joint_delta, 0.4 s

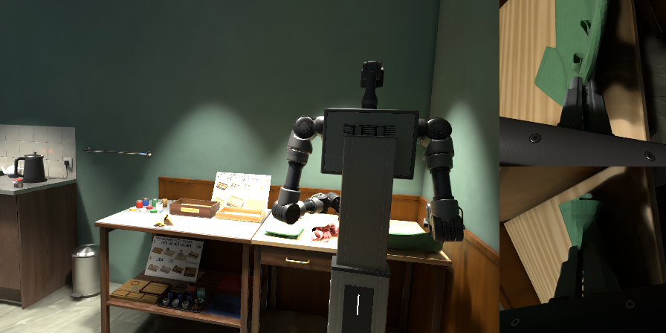R joints -27 5 10 122 -4 -53 97, 380 -362 922, 68 -15 -72, -72 5 -69, 4. L joints -11 12 -34 116 -20 -49 -58, 362 3 933, 50 -57 -65, -69 20 -70, 4. Torso joints 936. Base. Camera -1485 81 1423, 96 26 -12, 27 -96 3

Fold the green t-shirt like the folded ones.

R508504500505495476505497 L517502505503461484547497 B500500500
